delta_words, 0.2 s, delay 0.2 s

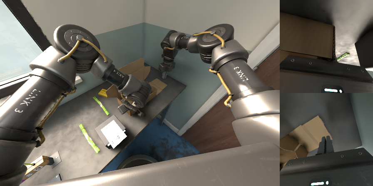R 193 482 585, -1 100 0, 90 1 44, 3. L -100 531 324, -33 88 35, -73 0 -68, 9. Base. Head -9 49. Camera 554, 0 76 65, 100 0 0

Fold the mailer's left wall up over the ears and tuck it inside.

R right 10 down 40 away 12 ccw 19 close 3 L left 3 down 12 near 6 tipaway 0 close 5 B500500500
